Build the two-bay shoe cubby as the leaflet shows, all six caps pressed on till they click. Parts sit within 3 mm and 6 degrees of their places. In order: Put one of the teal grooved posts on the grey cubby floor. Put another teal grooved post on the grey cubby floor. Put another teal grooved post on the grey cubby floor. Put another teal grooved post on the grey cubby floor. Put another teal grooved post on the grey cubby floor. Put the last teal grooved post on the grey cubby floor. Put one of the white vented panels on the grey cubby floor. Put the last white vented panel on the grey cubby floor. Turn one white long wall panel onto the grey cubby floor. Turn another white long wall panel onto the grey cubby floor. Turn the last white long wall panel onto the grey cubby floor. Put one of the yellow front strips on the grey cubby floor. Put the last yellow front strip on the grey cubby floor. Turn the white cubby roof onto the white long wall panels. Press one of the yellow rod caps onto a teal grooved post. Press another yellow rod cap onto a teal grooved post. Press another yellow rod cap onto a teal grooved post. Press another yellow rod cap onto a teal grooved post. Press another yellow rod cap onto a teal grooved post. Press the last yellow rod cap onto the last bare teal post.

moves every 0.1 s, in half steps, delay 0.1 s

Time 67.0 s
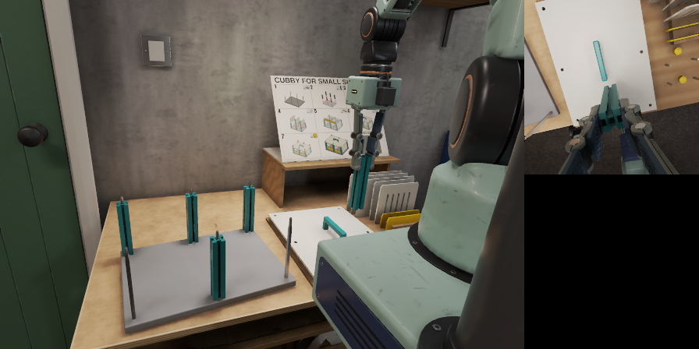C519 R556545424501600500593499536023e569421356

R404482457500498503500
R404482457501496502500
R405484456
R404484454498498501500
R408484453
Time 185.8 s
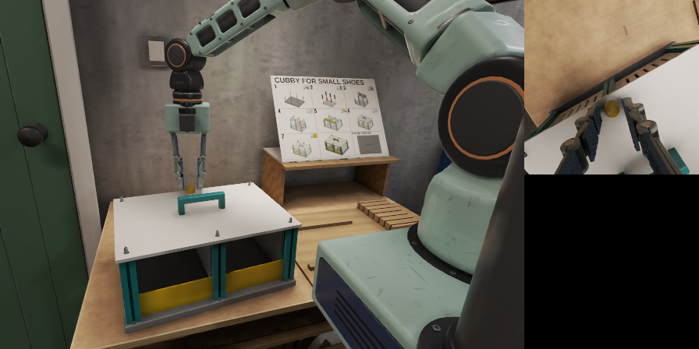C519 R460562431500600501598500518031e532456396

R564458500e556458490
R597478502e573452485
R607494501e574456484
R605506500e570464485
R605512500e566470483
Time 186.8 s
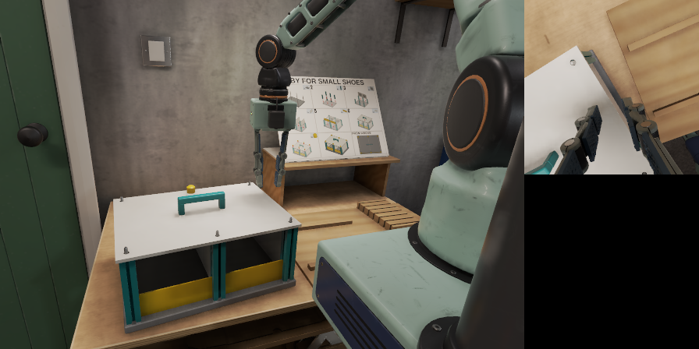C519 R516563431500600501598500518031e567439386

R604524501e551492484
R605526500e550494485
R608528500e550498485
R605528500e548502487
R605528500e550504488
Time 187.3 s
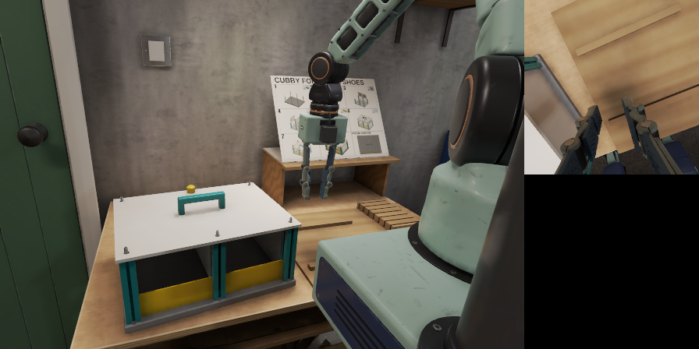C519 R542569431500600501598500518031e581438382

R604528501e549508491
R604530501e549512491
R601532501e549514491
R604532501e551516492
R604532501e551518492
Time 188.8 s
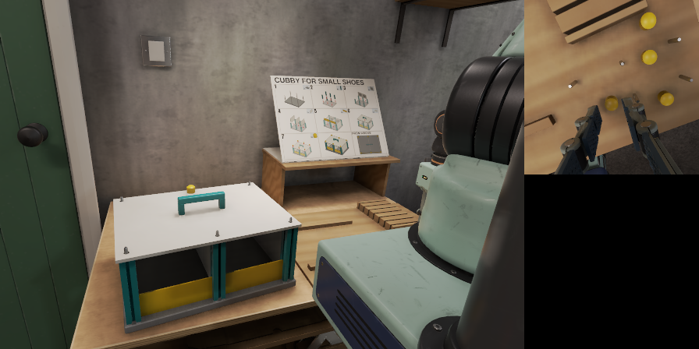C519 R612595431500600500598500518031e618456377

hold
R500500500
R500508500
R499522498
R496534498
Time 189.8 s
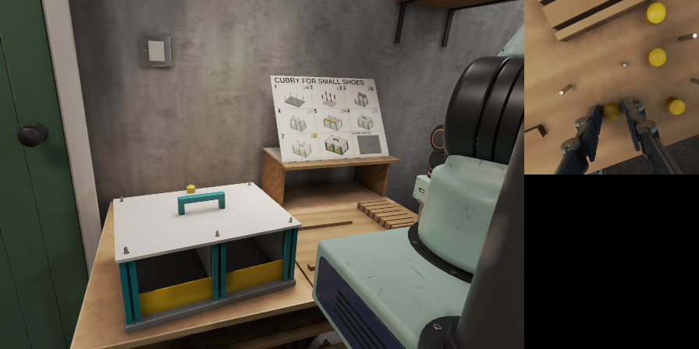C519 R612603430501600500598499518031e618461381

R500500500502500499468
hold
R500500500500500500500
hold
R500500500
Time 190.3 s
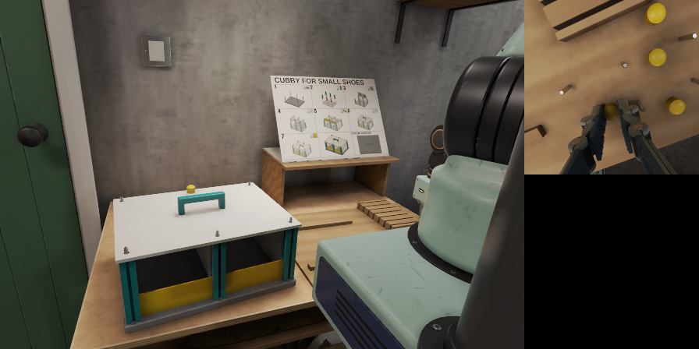C519 R612603430501600501598499518018e618461381

hold
R500486500
R500460500
R488438494
R466428486e479448465
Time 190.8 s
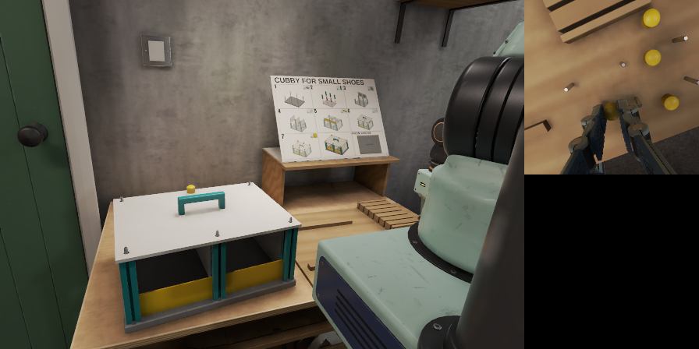C519 R610593429501600501598499518018e616455377

R444430478e469444468
R424440469e455444477
R410452465e448448483
R406460463e447454486
R404460462e446456484
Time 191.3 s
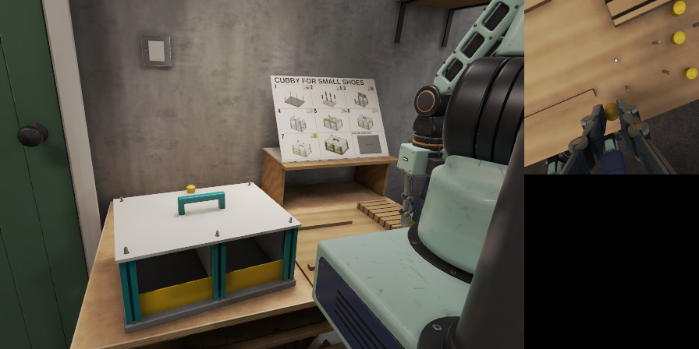C519 R590579422501600501598498518018e603439371

R406462463e448462483
R403464463
R402466461
R403468463
R403470463
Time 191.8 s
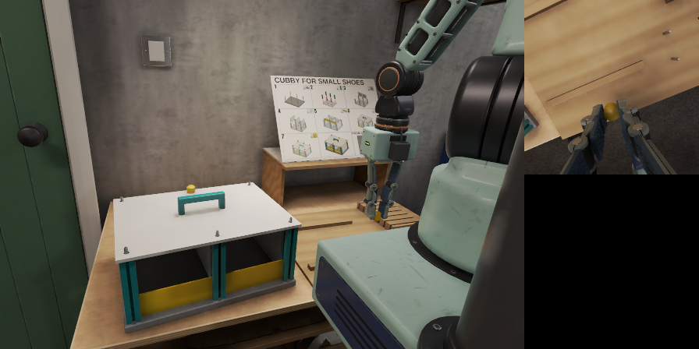C519 R564569412501600501598498518018e587429365

R403472463e456480484
R403472463
R402474461
R399476461
R400478463
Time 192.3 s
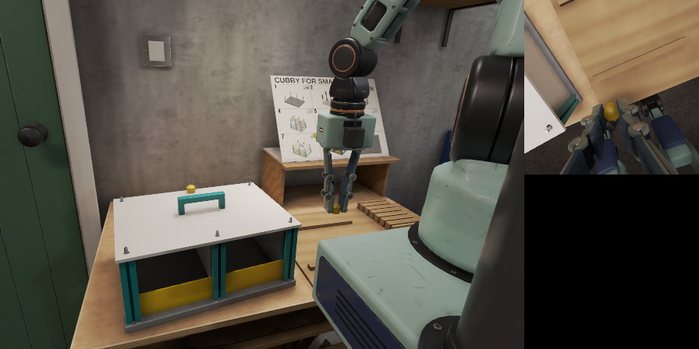C519 R534561400501600501598498517018e573423360

R403480463
R399482461e468502508
R399484461
R400490463
R396494461
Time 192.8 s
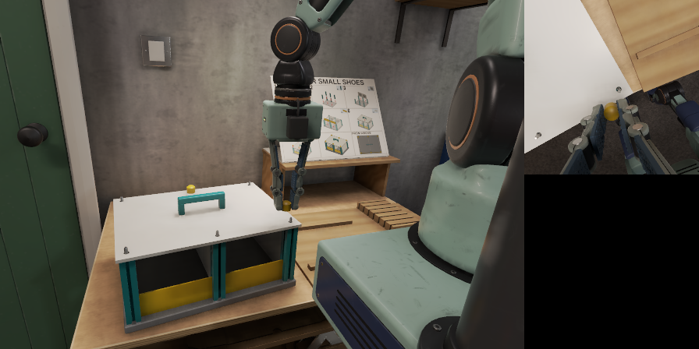C519 R509557391501600501598499517018e562423362

R397500462
R403504463e449522536
R418510469
R437512476
R462510485
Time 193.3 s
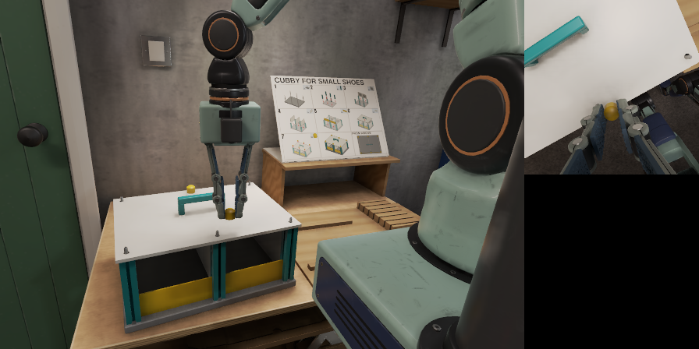C519 R484559382501600501598499518018e548429370

R485504494
R497500500
hold
hold
R500510500
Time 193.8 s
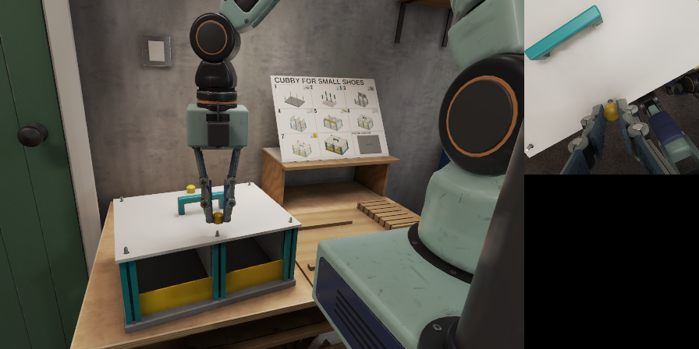C519 R483559381500600501598500518018e546429371

R497520500498500501500
R497524500
R500520500
R500520500
R500520500
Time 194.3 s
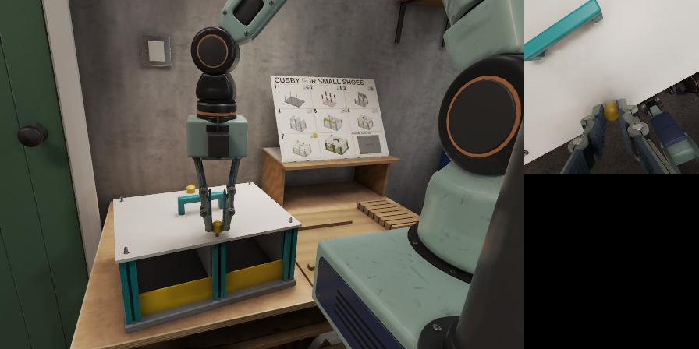C519 R483565381499600500598500518018e543432374

R500520500
R500520500
hold
hold
R500506500
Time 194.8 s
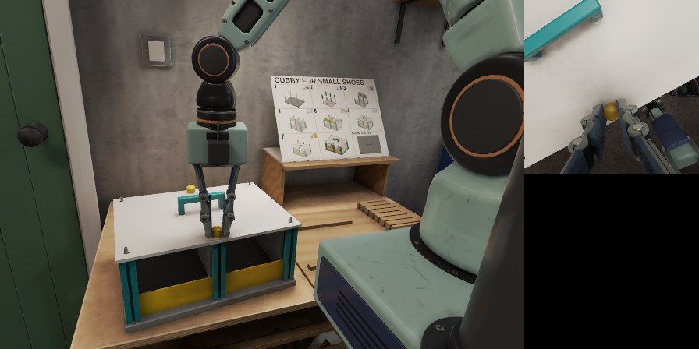C519 R483567381499600501598500518018e542433375

R500496500
R500492500
hold
hold
R500492500500500500518
hold
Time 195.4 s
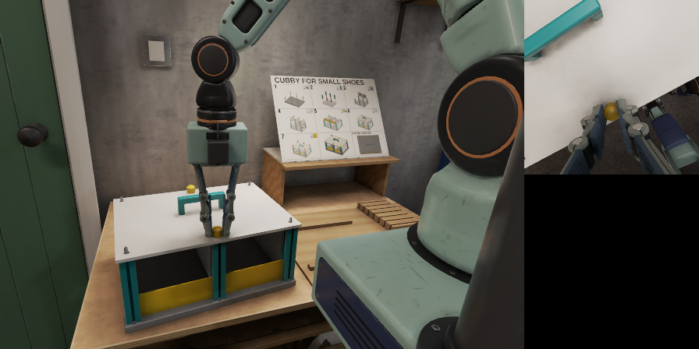C519 R483566381499600500598501518022e543432374

hold
hold
hold
hold
R502486499
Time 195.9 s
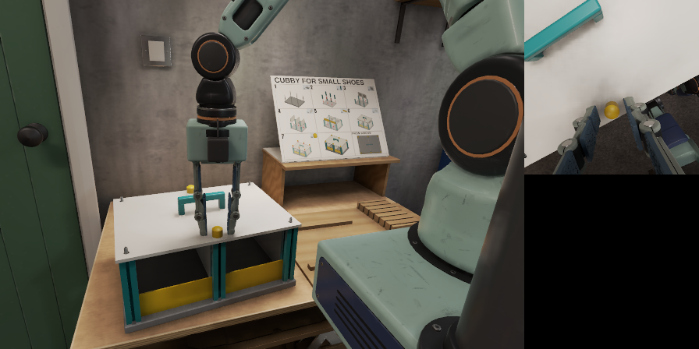C519 R483566381499600500598501518036e543432374

R503462500e524484485
R528452509e544476475
R564462522e561470464
R592480531e565472460
R603498535e559478465
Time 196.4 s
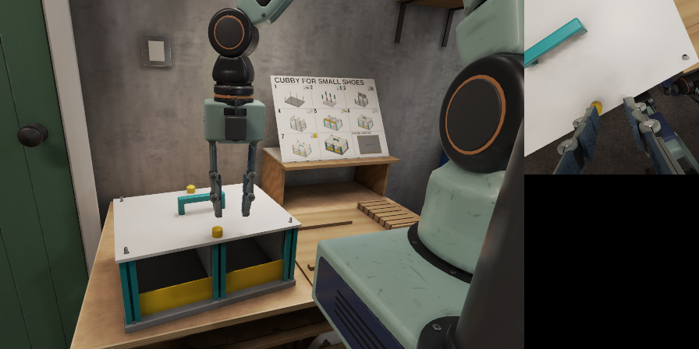C519 R495556385499600501598501517036e555426366

R606510535e553486473
R606516535
R603518535
R603520535
R603522535
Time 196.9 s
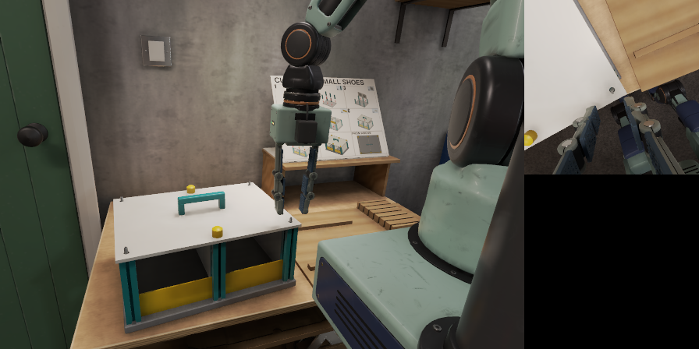C519 R524561395499600500598501518036e568423361

R603522535e544506503
R602524533e548510508
R603526535e546512509
R600526535e546514512
R600526535e547516513
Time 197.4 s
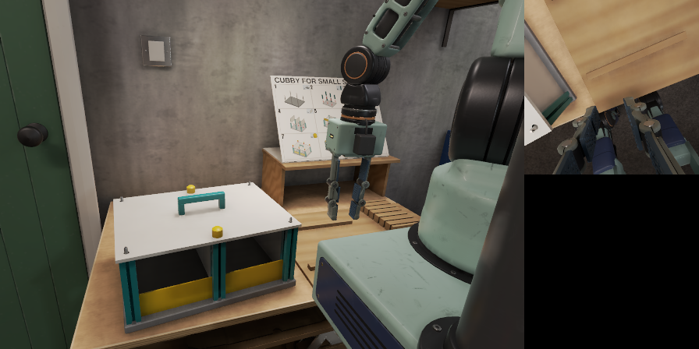C519 R552568404499600500598501518036e582426363

R601528536e550520514
R603528535e553526514
R600528535e554528513
R600530535e554530513
R601532536e556534512
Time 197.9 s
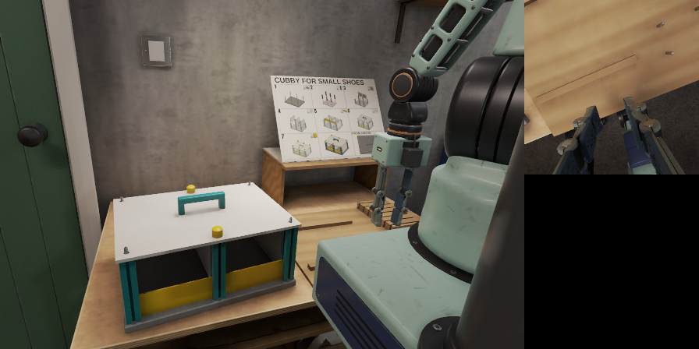C519 R582577414499600499598501518036e598434366

R601532536e554536510
R601532536e554538510
R600532535e555542507
R600532535e553546506
R600534535e552548504
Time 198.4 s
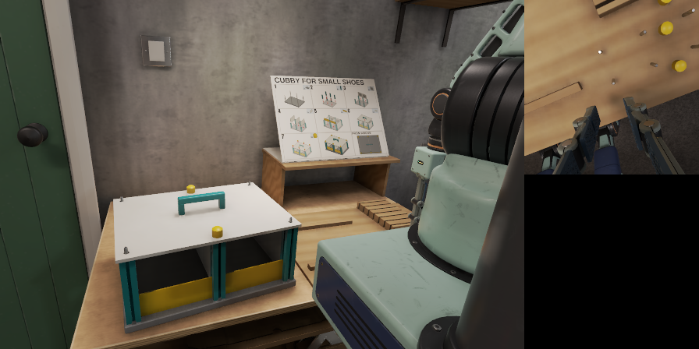C519 R607585422499600499598501518036e615446369

R597534534503500497500e549550507
R593536533e546552506
R581534530e538550505
R562528522
R537518514
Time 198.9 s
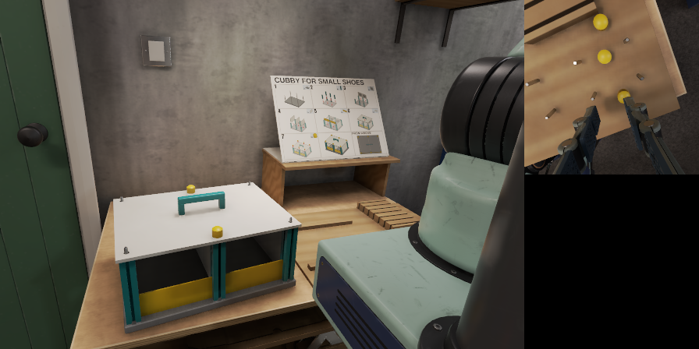C519 R632594430500600500598500518036e627460370

R515508506
hold
hold
hold
hold
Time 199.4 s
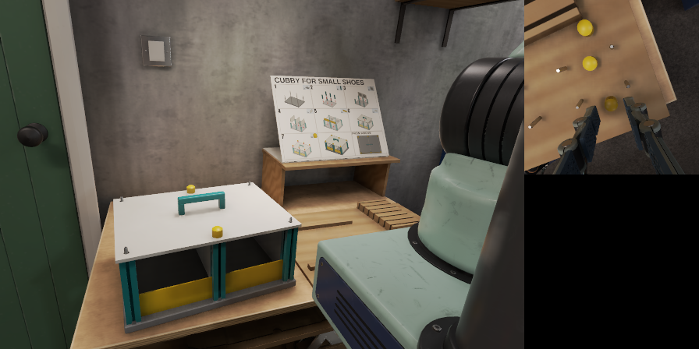C519 R633595431501600501598499518036e627461370

R497514500
R499530498
R499538498
R500534500
R500520500
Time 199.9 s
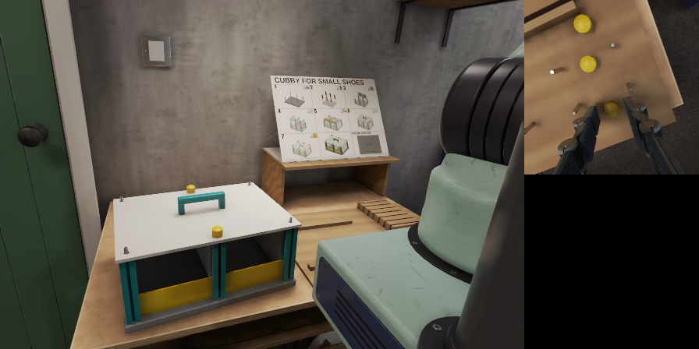C519 R632602430500600500598500518036e628466373

hold
R500500500
R500500500499500498464
hold
R500500500500500500500
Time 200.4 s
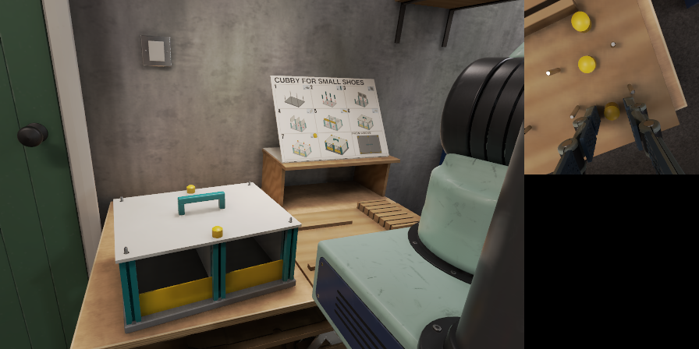C519 R632602430501600500598499518028e628466374

hold
hold
hold
R500496500
R500474500
